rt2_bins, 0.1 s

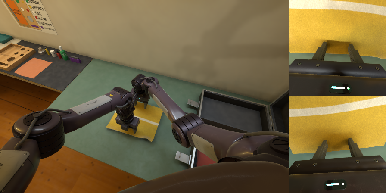R 603 -172 28, 0 0 -100, 64 77 1, 55. L 474 -64 27, 0 -1 -100, -64 -77 0, 56. Base. Head -20 52. Camera 128 -27 760, 57 -21 -79, -34 -94 0

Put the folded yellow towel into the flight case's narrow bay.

0 128 128 125 128 128 128 127 128 128 126 129 128 128 124 128 128 128 128 128
